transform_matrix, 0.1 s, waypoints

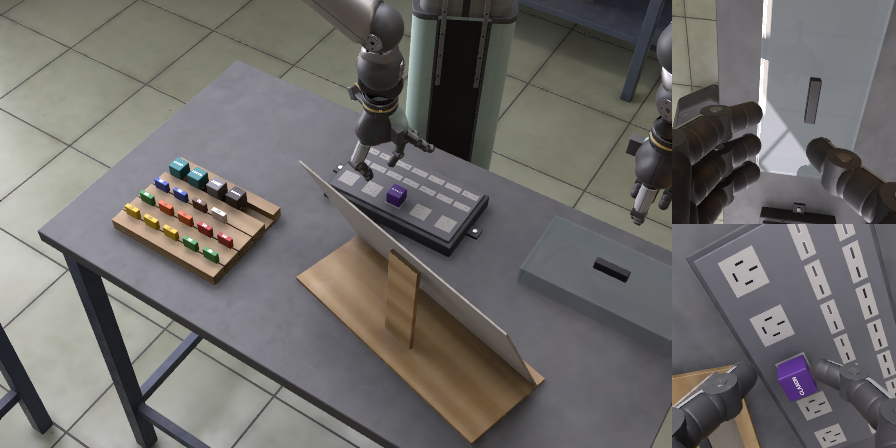R 448 -149 961, -3 3 -100, -66 75 4, 35, tips 0 -27 145, 23 96 135, 0 25 146, -23 96 135. L 587 278 1055, -6 3 -100, 89 -45 -7, 29, tips 0 24 145, 23 -23 147, 0 -23 147, -23 -23 147. Base. Camera 1553 -99 2075, -65 -8 -76, -11 99 -1
right matrix: -0.750 -0.660 -0.031 0.448 -0.661 0.750 0.026 -0.149 0.006 0.040 -0.999 0.961; gripper: 0.035; thumb: 0.000 -0.027 0.145; index: 0.023 0.096 0.135; middle: 0.000 0.025 0.146; ring: -0.023 0.096 0.135
left matrix: 0.452 0.890 -0.063 0.587 0.892 -0.451 0.032 0.278 0.000 -0.070 -0.998 1.055; gripper: 0.029; thumb: 0.000 0.024 0.145; index: 0.023 -0.023 0.147; middle: 0.000 -0.023 0.147; ring: -0.023 -0.023 0.147
base: 0.000 0.000 0.000

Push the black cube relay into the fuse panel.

right matrix: -0.937 -0.350 -0.019 0.433 -0.350 0.936 0.036 -0.184 0.006 0.040 -0.999 0.960; gripper: 0.036; index: 0.023 0.103 0.129; middle: 0.000 0.026 0.146; ring: -0.023 0.103 0.129
left matrix: 0.456 0.887 -0.065 0.588 0.890 -0.455 0.036 0.278 0.002 -0.074 -0.997 1.055; gripper: 0.030; thumb: 0.000 0.025 0.145
